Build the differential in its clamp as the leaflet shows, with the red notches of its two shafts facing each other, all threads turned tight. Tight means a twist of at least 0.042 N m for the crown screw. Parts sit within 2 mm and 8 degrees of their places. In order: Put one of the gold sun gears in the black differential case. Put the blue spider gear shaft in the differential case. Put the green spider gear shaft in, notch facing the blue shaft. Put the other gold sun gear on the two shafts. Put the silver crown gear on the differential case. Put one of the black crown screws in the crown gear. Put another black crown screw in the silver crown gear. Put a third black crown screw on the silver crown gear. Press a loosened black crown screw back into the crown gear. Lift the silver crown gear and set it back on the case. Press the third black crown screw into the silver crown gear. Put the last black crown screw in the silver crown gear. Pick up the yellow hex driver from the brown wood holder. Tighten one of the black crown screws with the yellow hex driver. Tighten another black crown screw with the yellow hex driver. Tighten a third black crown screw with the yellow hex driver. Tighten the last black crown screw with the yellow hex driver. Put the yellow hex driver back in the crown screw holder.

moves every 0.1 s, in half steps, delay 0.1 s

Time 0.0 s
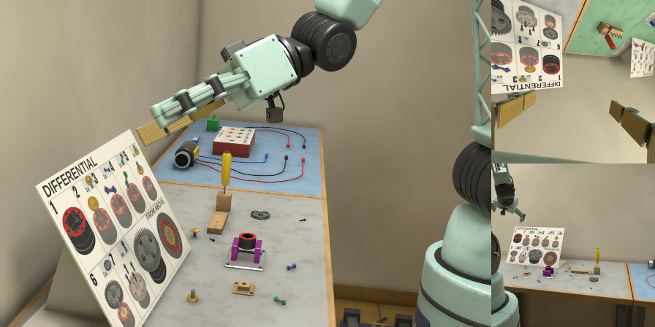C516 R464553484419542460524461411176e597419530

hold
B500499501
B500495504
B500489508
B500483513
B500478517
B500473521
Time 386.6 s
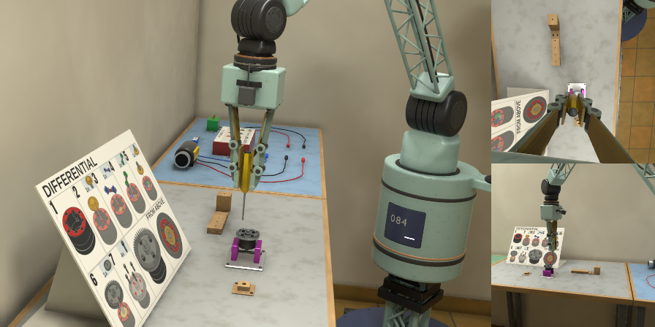C516 R506597572500600500597500475021e578451644

R486494575498434500500
R485494577500432502500
R487498577502432502500
R487496577502432502500
R488496575501432504500
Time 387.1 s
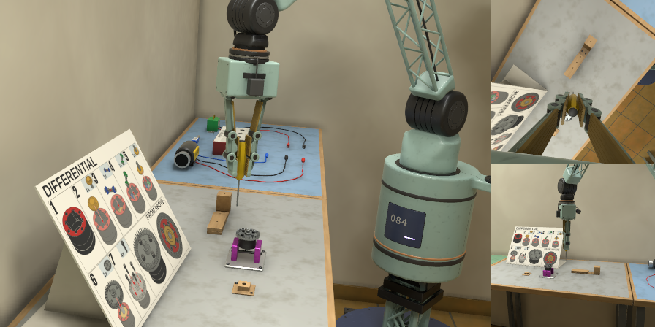C516 R503596592499600497593502536021e578445657

R488496575501432504500
R487496577503432507500
R485496577503432507500
R487494577503432507500
R485498577503434507500
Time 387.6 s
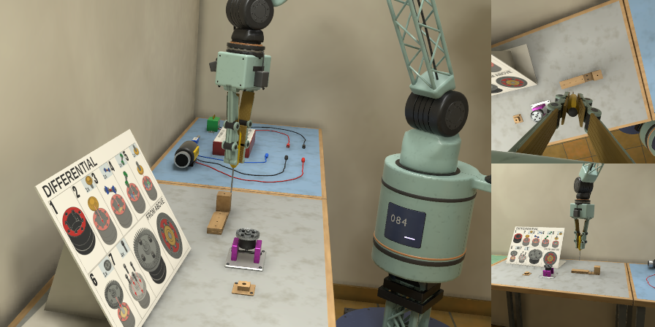C516 R499595615497600494546507589021e580439670

R488500575503434507500
R486508575505434509500
R489530569505440509500
R490548561505448507500
R491540543505462505500
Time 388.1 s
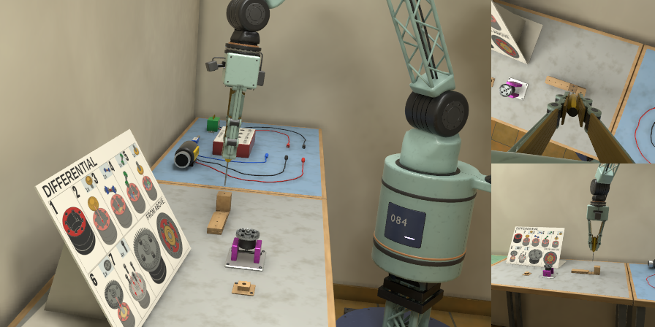C516 R496599635493599492487507599021e580436680

R496516526503478505500
R500502510504490503500
hold
R500500500
hold
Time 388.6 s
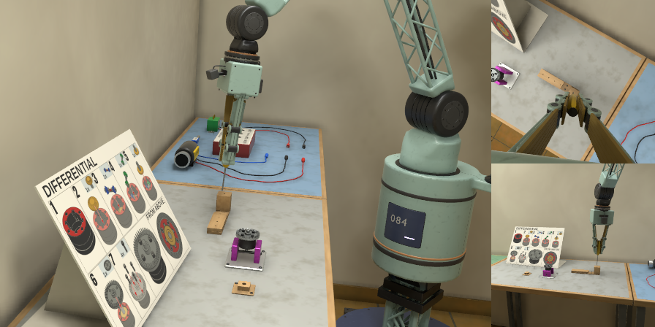C516 R495603640492599493472504596021e578437682

hold
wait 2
R504504501
R508508501500498502500
R508510501
R506508501500500500500
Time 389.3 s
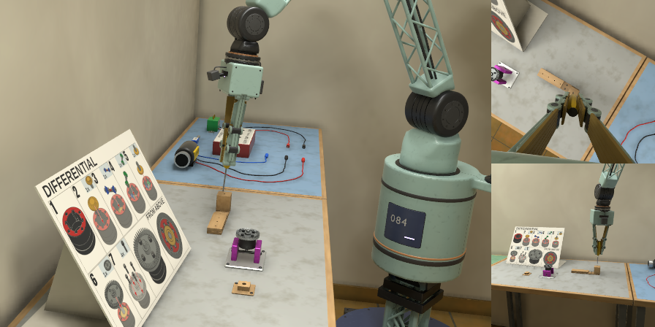C516 R495604641492599493472504596021e578437682

R502508500
R500508500
R500504500
hold
hold
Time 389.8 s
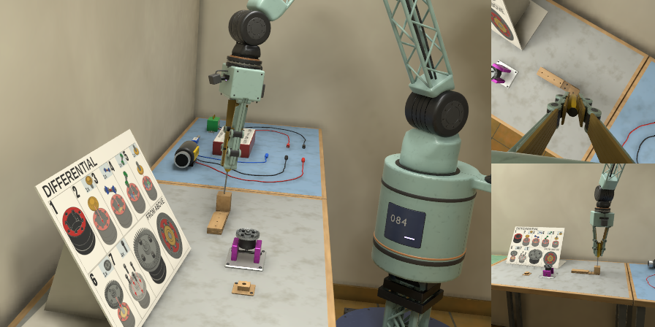C516 R496606641492599493471504596021e577437681

hold
hold
R498504500
R496506497
R498508498
R498508498
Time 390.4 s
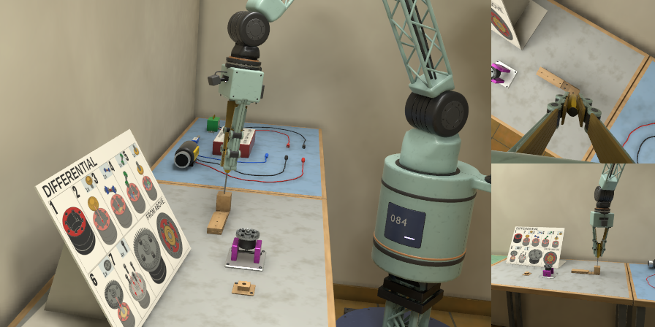C516 R496607641493600494471504596021e576438681

R500508500
R500508500
hold
hold
hold
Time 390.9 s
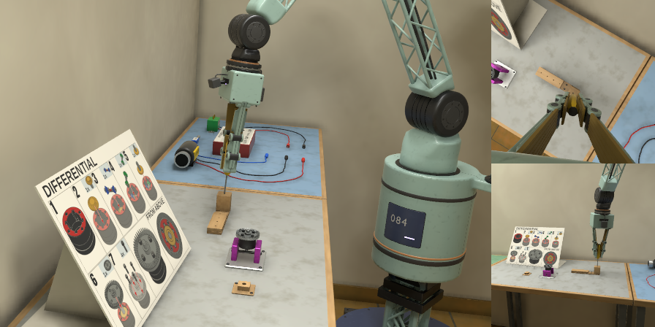C516 R496609641492599493471504596021e575438681

hold
hold
R498502498500500498500
R496506497503500494500
R495510495506500491500
R495510495506500491500
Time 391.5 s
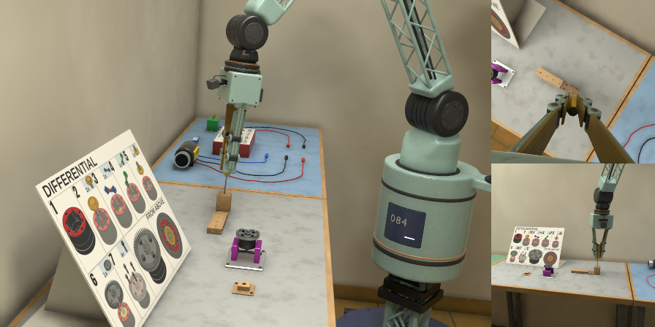C516 R496610640494600495471503596021e574439680

R497516495505500495500
R498518498504500499500
R500518498
R498518500
R500512500
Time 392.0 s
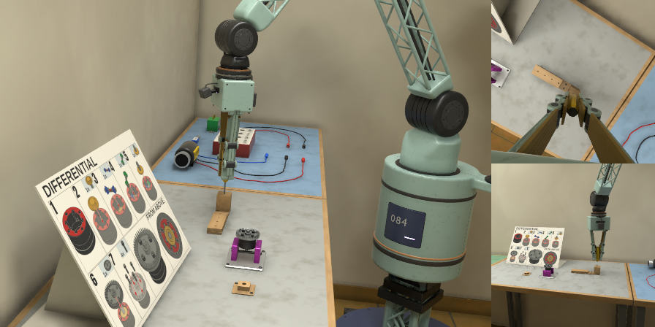C516 R495613639499600499471500596021e568444676

R500508500
R500504500
hold
hold
hold
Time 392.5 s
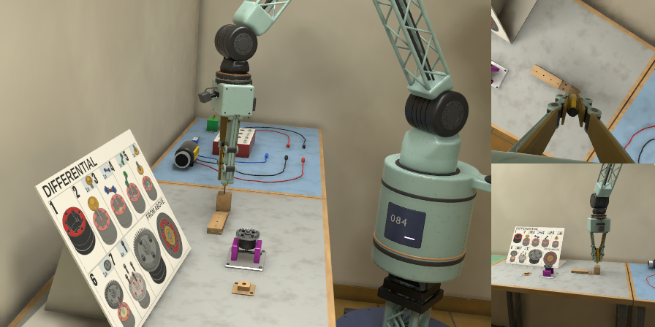C516 R495616639499600499472501596021e567445675

hold
R500500500500500500521
hold
hold
hold
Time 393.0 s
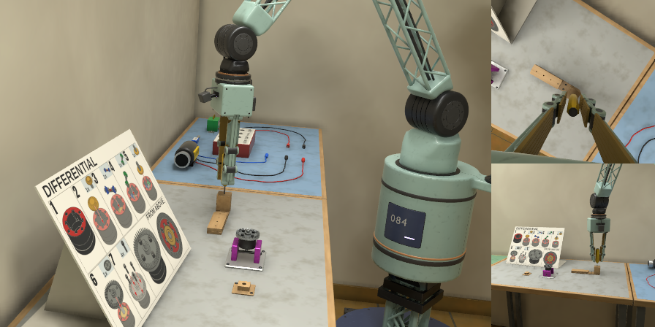C516 R494616639499600499471500596042e567445675

hold
hold
hold
hold
hold
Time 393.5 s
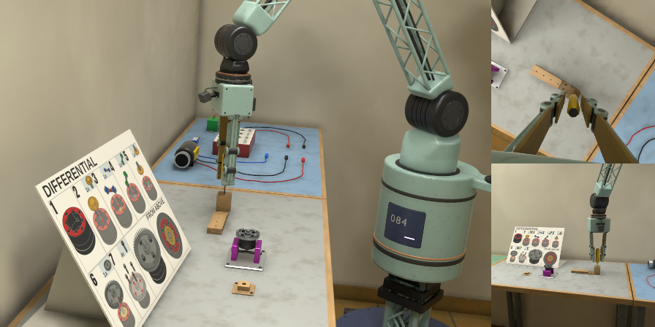C516 R494616639499600499471501596042e567445675

R500488500
R500474500
R500450500
R500432500
R500420500
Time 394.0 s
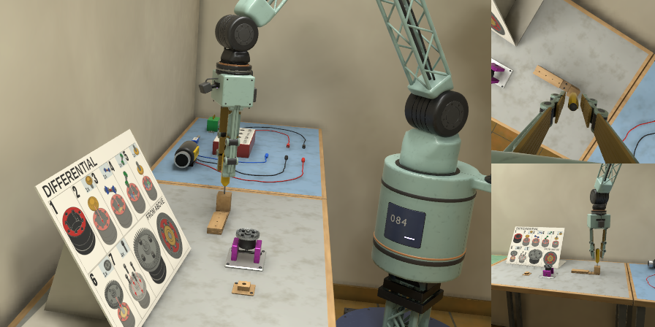C516 R494610639499600499471501596042e570442677

R500420500500500500528
R508436503498498502500
R519452509497496506500
R543470523493490515500
R565480535490486523500
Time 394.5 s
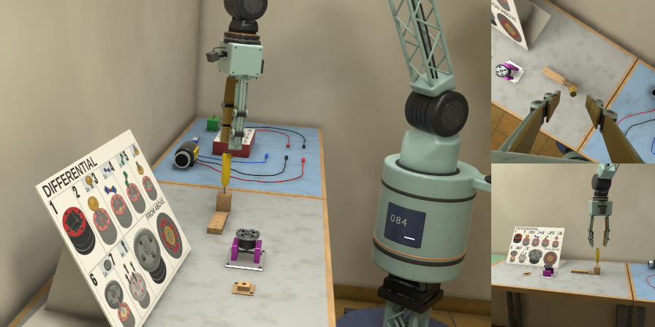C516 R496591640496600498470501595069e583434683

R578480541487484528500
R578482541489484531500
R567484535492486525500
R547488524495490515500
R522496512499494506500
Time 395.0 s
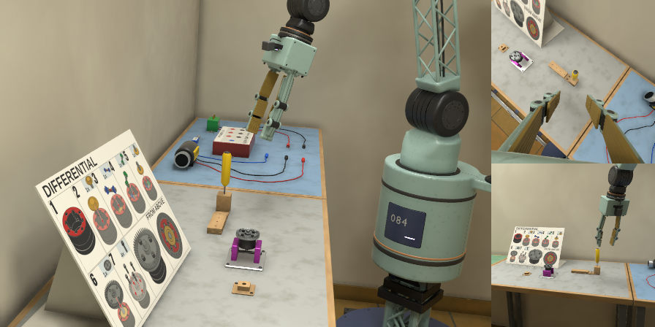C516 R517586651470594485456501590070e613421698

R510500504
hold
hold
hold
hold
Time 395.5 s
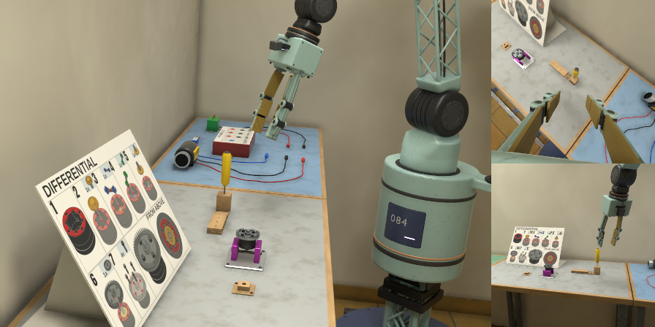C516 R519586652469594484454500589070e617420700

R500500500
hold
hold
hold
hold
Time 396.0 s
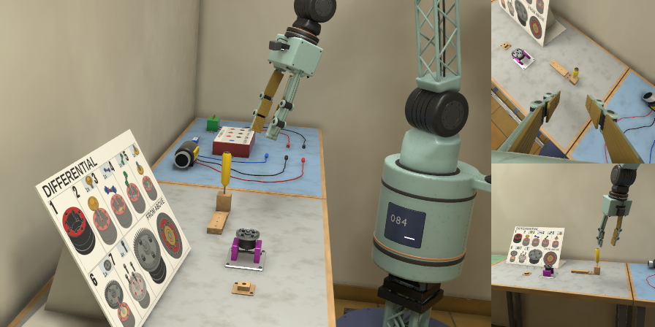C516 R519586652470594484454500589070e617420700

hold
hold
hold
hold
hold
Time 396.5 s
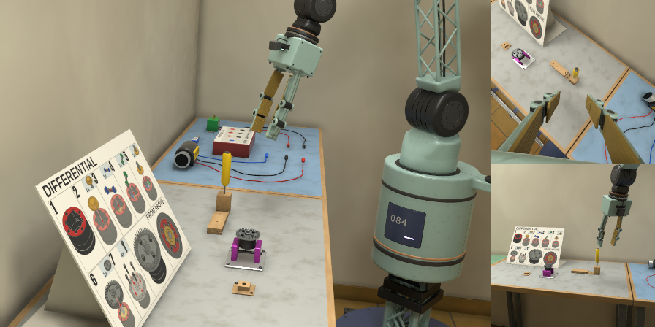C516 R519586652470594484454500589070e617420700

done
